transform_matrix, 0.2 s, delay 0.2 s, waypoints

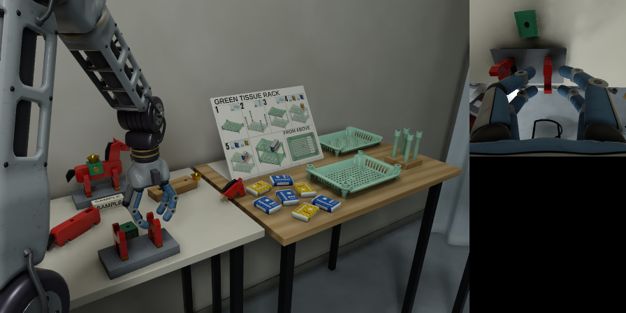R 735 11 97, 1 0 -100, 76 -65 1, 36, tips 18 -26 147, 18 26 146, -18 25 146, -18 -26 146. Camera 62 -359 554, 90 23 -38, 24 -97 0
matrix: 0.649 0.761 0.011 0.735 0.761 -0.649 -0.003 0.011 0.005 0.010 -1.000 0.097; gripper: 0.036; thumb: 0.018 -0.026 0.147; index: 0.018 0.026 0.146; middle: -0.018 0.025 0.146; ring: -0.018 -0.026 0.146

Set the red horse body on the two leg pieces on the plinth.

matrix: 0.401 0.916 0.006 0.737 0.916 -0.401 0.002 0.048 0.004 0.005 -1.000 0.137; gripper: 0.044; thumb: 0.018 -0.029 0.147; index: 0.018 0.029 0.146; middle: -0.018 0.029 0.146; ring: -0.018 -0.030 0.146
